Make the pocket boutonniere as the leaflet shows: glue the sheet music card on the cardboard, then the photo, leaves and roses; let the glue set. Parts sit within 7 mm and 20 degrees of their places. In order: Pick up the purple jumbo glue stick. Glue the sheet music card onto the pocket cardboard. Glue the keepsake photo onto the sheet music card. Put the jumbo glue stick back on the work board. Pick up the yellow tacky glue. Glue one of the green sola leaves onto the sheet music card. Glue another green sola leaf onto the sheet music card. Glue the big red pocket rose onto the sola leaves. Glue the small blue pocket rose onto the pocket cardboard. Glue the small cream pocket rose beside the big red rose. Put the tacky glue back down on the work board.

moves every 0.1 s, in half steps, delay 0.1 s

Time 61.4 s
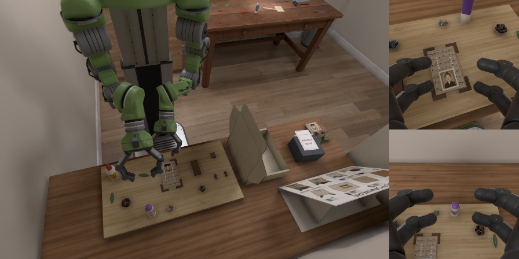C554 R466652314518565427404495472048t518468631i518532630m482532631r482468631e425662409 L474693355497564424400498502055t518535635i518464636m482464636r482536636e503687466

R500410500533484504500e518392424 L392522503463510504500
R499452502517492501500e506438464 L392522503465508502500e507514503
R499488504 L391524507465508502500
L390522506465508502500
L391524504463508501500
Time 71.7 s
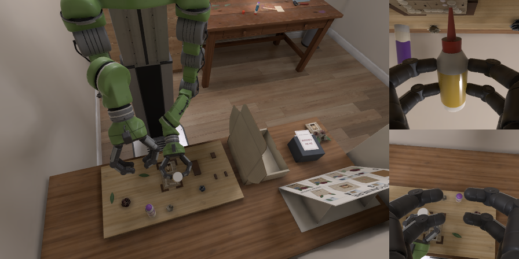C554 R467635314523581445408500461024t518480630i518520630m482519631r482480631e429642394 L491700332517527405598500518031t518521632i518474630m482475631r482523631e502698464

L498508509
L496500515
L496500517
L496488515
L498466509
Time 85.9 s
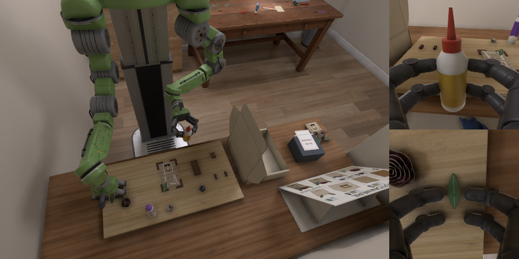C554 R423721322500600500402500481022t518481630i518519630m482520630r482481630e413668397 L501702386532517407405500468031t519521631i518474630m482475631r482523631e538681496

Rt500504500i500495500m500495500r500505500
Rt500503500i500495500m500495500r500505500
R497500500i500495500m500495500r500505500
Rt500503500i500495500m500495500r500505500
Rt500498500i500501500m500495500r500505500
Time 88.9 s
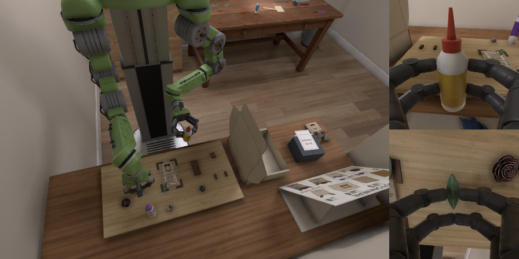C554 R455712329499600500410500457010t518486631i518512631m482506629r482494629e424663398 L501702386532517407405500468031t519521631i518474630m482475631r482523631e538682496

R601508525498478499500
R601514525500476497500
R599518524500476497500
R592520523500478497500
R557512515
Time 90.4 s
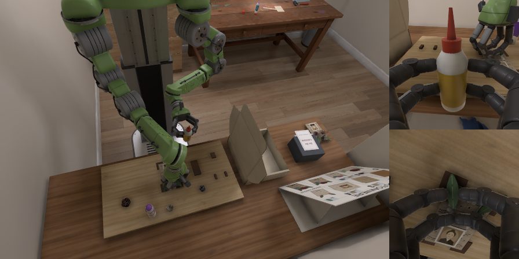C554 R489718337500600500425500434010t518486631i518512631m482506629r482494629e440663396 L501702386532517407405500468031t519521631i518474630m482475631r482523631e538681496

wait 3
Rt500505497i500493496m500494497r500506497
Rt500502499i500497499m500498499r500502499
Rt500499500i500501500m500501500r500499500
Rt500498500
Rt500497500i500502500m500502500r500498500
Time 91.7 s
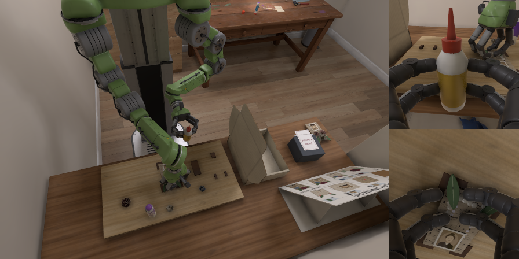C554 R489720337500600500425500434028t518476632i518520631m482516630r482484630e440664396 L501702386532517407405500468031t519521631i518474630m482475631r482523631e538681496

Rt500502499i500505499r500496500
Rt500504499i500502500
R496496499i500500501
R487478497496504499500i500499501m500501501
R474460491491508498500i500497501
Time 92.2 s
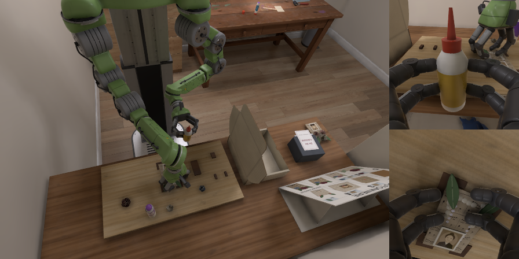C554 R488719336500600500424500435034t518478631i518527630m482521630r482479630e440664396 L501702386532517407405500468031t519521631i518474630m482475631r482523631e538681496

R451460484483516496500i500495500
R434472477475522495500
R423482474474524494500
R422484473472526493500
R422484473474526491500
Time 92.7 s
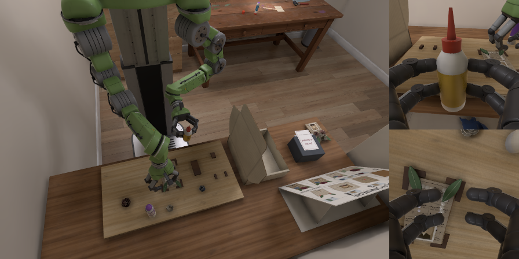C554 R474711330503598482414493449029t518478631i518522631m482522631r482478630e431668403 L501702386532517407405500468031t519521631i518474630m482475631r482523631e538681496

R425486472474526491500
R425484472475524490500
R425486472473524489500
R422484473473524489500
R423486474473524486500
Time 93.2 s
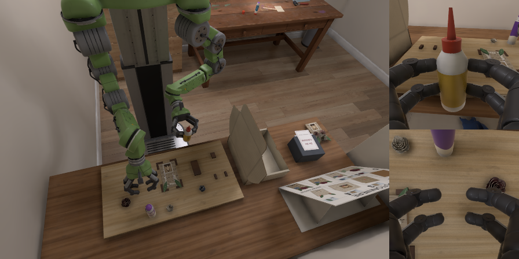C554 R455708322506591458405493471029t518478631i518522631m482522631r482478630e420676412 L501702386532517407405500468031t519521631i518474630m482475631r482523631e538681496

R425484472474522484500
R429486473476520485500
R454490483484512492500
R481496495493506497500
hold
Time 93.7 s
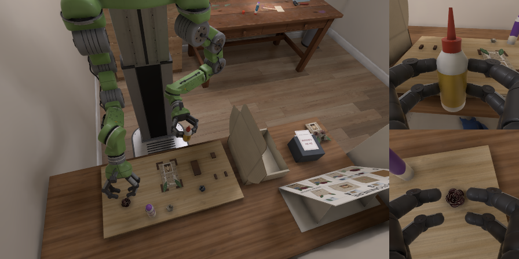C554 R439704316508581442401500487029t518478631i518522631m482522631r482478630e413682420 L501702386532517407405500468031t519521631i518474630m482475631r482523631e538681496

hold
R503514487t500497500i500503500m500503500r500496501
R504528470t500491500i500509500m500509499r500491500
R504536460t500491501i500509500m500510500r500490500
R506534461i500507500m500507500
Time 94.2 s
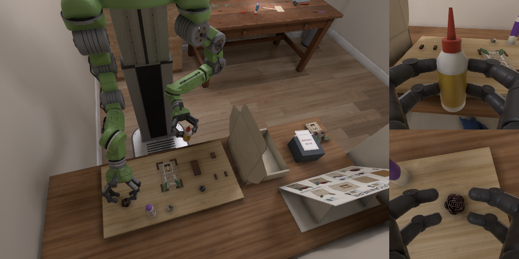C554 R440708311507581441401500488039t518472631i518527631m482527631r482473631e413682418 L501702386532517407405500468031t519521631i518474630m482475631r482523631e538682496

R503530477
R501524493t500499499
R499522502
R499520504
R499514502 Li501513495m501511496r501492497
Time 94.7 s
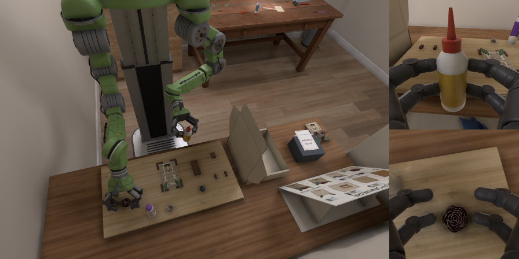C554 R441715307507581441401500488048t518468631i518532631m482532631r482468630e414683415 L501702386532517407405500468031t519521631i518474630m482475631r482523631e538681496

Li501513495m501511496r501492497
Li501513495m501511496r501492497
Li501513495m501511496r501492497
Li501513495m501511496r501492497
Li501513495m501511496r501492497
R499498504 Li501513495m501511496r501492497
R499496504 Li501513495m501511496r501492497
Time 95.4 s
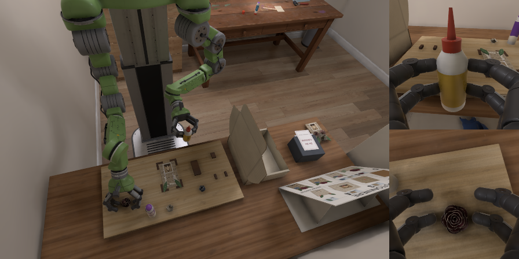C554 R441717307507581441401500488048t518468631i518532631m482532631r482468630e414684415 L501702386532517407405500468031t519521631i518474630m482475631r482523631e538682496

Li501513495m501511496r501492497
Li501513495m501511496r501492497
Li501513495m501511496r501492497
Li501513495m501511496r501492497
Rt500505500i500495500m500494500r500506500 Li501513495m501511496r501492497
R499500502t500511500i500489500m500489500r500511500 Li501513495m501511496r501492497
Rt500501500i500498499m500497499r500503499 Li501513495m501511496r501492497
Rt500503499i500494498m500494498r500506498 Li501513495m501511496r501492497
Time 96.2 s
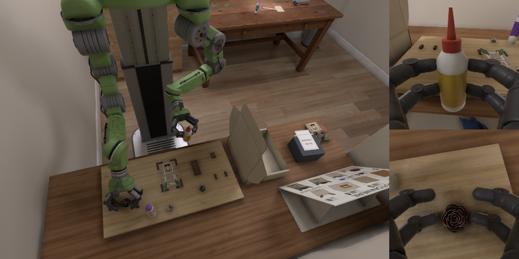C554 R441717307507581441401500488039t518473631i518528631m482527631r482472631e414684416 L501702386532517407405500468031t519521631i518474630m482475631r482523631e538682496

Rt500502500i500496500m500499500r500499500 Li501513495m501511496r501492497
Rm500500501 Li501513495m501511496r501492497
Rt500503501 Li501513495m501511496r501492497
Rt500499500i500499500m500498500r500502500 Li501513495m501511496r501492497
Rt500501499i500497499m500494498r500505499 Li501513495m501511496r501492497
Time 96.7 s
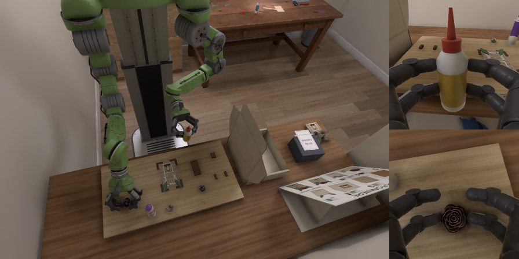C554 R441717307507581441401500488028t518477631i518521631m482525631r482474630e414684416 L501702386532517407405500468031t519521631i518474630m482475631r482523631e538682496

Rt500503498i500494497m500491496r500509497 Li501513495m501511496r501492497
Rt500504498i500493497m500491496 Li501513495m501511496r501492497
Rr500508497 Li501513495m501511496r501492497
Ri500498499 Li501513495m501511496r501492497
Li501513495m501511496r501492497
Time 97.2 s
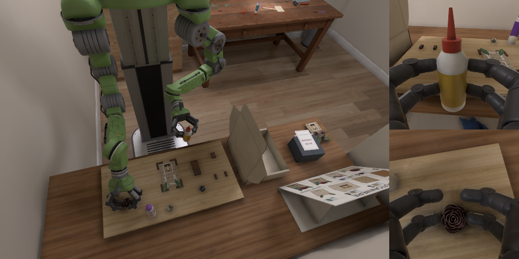C554 R441717307507581441401500488018t518481629i518515627m482523630r482475630e414684416 L501702386532517407405500468031t519521631i518474630m482475631r482523631e538682496

Li501513495m501511496r501492497
Li501513495m501511496r501492497
Rt500498502i500506503m500498501r500505500 Li501513495m501511496r501492497
Li501513495m501511496r501492497
Rm500497501r500506501 Li501513495m501511496r501492497
Rm500495499r500506499 Li501513495m501511496r501492497
R507490503499498502500r500507499 Li501513495m501511496r501492497
R518474510499496502500m500494498r500507498 Li501513495m501511496r501492497
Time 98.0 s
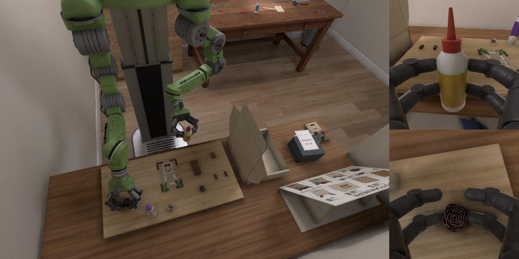C554 R441716307507581441401500487026t518479631i518520630m482524632r482476632e414684416 L501702386532517407405500468031t519521631i518474630m482475631r482523631e538682496

R543468520500492500500m500493498r500507498 Li501513495m501511496r501492497
R572480535501488498500r500508497 Li501513495m501511496r501492497
R596494547501482498500m500492497 Li501513495m501511496r501492497
R602498549500482500500m500491497 Li501513495m501511496r501492497
R602498549500482500500r500509496 Li501513495m501511496r501492497
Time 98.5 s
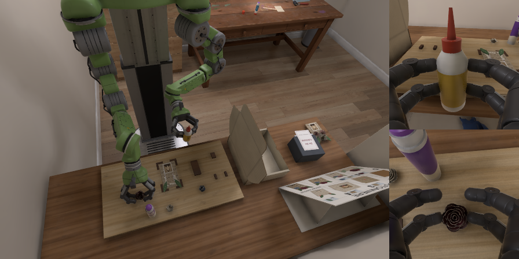C554 R457712315513581442403500477026t518479631i518520630m482524632r482477632e416683417 L501702386532517407405500468031t519521631i518474630m482475631r482523631e538682496

R600498548500482500500m500490496 Li501513495m501511496r501492497
R600500548500480497500r500510496 Li501513495m501511496r501492497
R601498546500480497500m500489495 Li501513495m501511496r501492497
R579498539500484497500r500510495 Li501513495m501511496r501492497
R539498522m500488495 Li501513495m501511496r501492497
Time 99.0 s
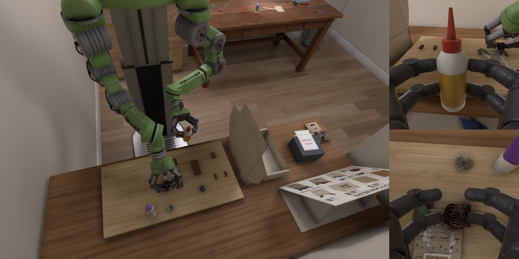C554 R484712327522580445408499462026t518479631i518520630m482524632r482477632e422683419 L501702386532517407405500468031t519521631i518474630m482475631r482523631e538682496

Rr500511495 Li501513495m501511496r501492497
R497500500500500500500m500488495r500511495 Li501513495m501511496r502492497
Rm500487494 Li501513495m501511496r502492497
Rr500512494 Li501513495m501511496r502492497
Rm500486494 Li501513495m501511496r502492497
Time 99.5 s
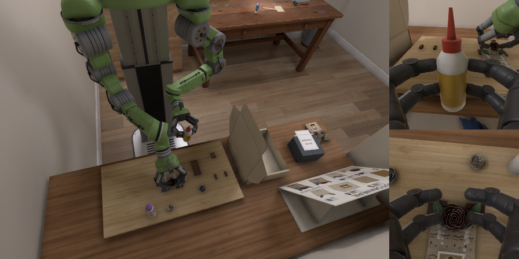C554 R487712328523580445408499460026t518479631i518520630m482524631r482477631e424683419 L501702386532517407405500468031t519521631i518474630m482475631r482523631e538682496

R497502500r500513494 Li501513495m501511496r502492497
R496510502m500486494 Li501513495m502511496r502492497
R496514502r500514494 Li501513495m502511496r502492497
R496514502m500485494 Li501513495m502511496r502492497
R499510502 Li501513495m502511496r502492497
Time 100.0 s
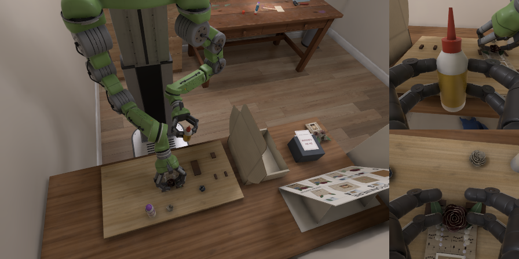C554 R487714328523580445408499460026t518479631i518520630m482523631r482477631e423683419 L501702386532517407405500468031t519521631i518474630m482475631r482523631e538682496

Rm500484493 Li501513495m502511496r502492497
Rr500515493 Li501513495m502511496r502492497
Li501513495m502511496r502492497
Rm500483493 Li502513495m502511496r502492497
Rt500494500i500507500m500490494r500509495 Li502513495m502511496r502492497
Rt500489501i500512501m500495495r500503496 Li502513495m502511496r502492497
Rt500491500m500497495r500502496 Li502513495m502511496r502492497
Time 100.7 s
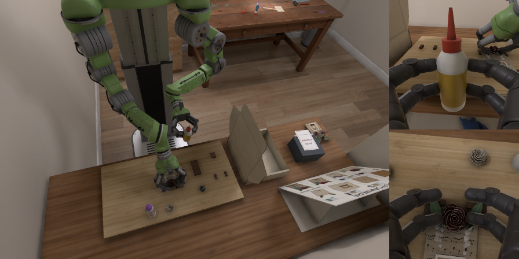C554 R487715328523580445408500460028t518477631i518522630m482523631r482477630e423684419 L501702386532517407405500468031t519521631i518474630m482475631r482523631e538682496

Ri500506500m500499496r500501497 Li502513495m502511496r502492497
Rt500498500m500500498r500500498 Li502513495m502511496r502492497
Rt500499500m500502500r500499500 Li502513495m502511496r502492497
R499486502m500503501r500498500 Li502513495m502511496r502492497
R499468502m500504502r500497501 Li502513495m502511496r502492497
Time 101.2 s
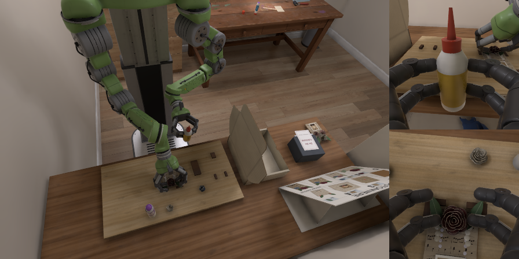C554 R487716328523580445408500460048t518468631i518532631m482525627r482474628e423684419 L501702386532517407405500468031t519521631i518474630m482475631r482523631e538682496

R517458501500494500500m500505502r500495502 Li502513495m502511496r502492497
R549462503500486500500m500505502 Li502513495m502511496r502492497
R576472508503480500500r500496502 Li502513495m502511496r502492497
R589480508503478500500m500502501 Li502513495m502511496r502492497
R596484509500476500500 Li502513495m502511496r502492497
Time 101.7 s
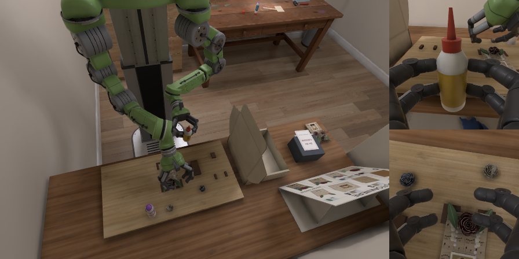C554 R495708329528581448412500453048t518468631i518532631m482531630r482469630e428680415 L501702386532517407405500468031t519521631i518474630m482475631r482523631e538682496

R596486509498474499500 Li502513495m502511496r502492497
R575488506498480499500 Li502513495m502511496r502492497
R537494505500490497500 Li502513495m502511496r502492497
Li502513495m502511496r502492497
Li502513495m502511496r502492497
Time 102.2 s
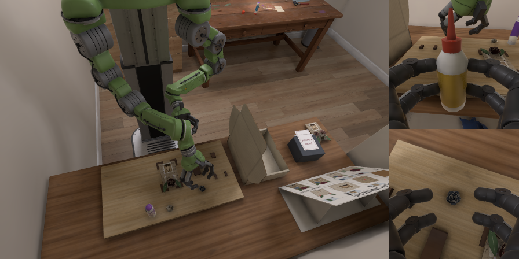C554 R516705331536581453421499439048t518468631i518532631m482532630r482468631e438676409 L501702386532517407405500468031t519521631i518474630m482475631r482523631e538682495

Li502513495m502511496r502492497
Li502513495m502511496r502492497
Li502513495m502511496r502492497
R497500500 Li502513495m502511496r502492497
Li502513495m502511496r502492497
Li502513495m502511496r502492497
Li502513495m502511496r502492497
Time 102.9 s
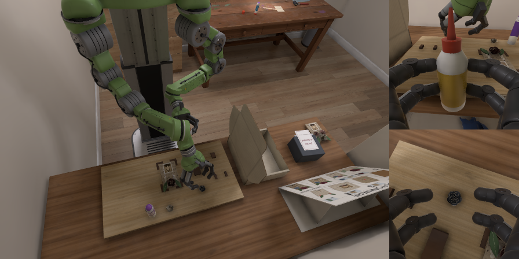C554 R516705330537580453421500439048t518468631i518532631m482532630r482468631e438676410 L501702386532517407405500468031t519521631i518474630m482475631r482523631e538681496

Li502513495m502511496r502492497
R498502499t500503500i500497500m500497500r500503500 Li502513495m502511496r502492497
R510518485t500501500i500498499m500498499r500502499 Li502513495m502511496r502492497
R523534472t500503499i500494498m500495498r500506498 Li502513495m502511496r502492497
R526542467t500503500i500498500m500498500r500502500 Li502513495m502511496r502492497
R521542474t500504499i500497500m500498500r500502500 Li502513495m502511496r502492497
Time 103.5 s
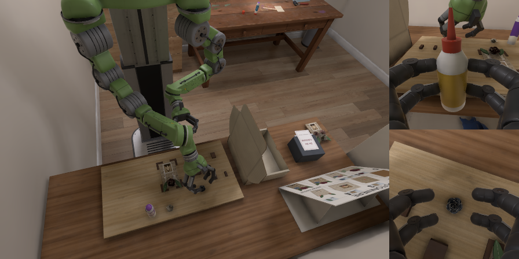C554 R519710327536581453421500439042t518470630i518528629m482528629r482472629e440675407 L501702386532517407405500468031t519521631i518474630m482475631r482523631e538682496

R510534485t500501500i500501501m500500501r500500501 Li502513495m502511496r502492497
R501524496m500500501 Li502513495m502511496r502492497
R496512502 Li502513495m502511496r502492497
R497506503 Li502513495m502511496r502492497
R499500502 Li502513495m502511496r502492497
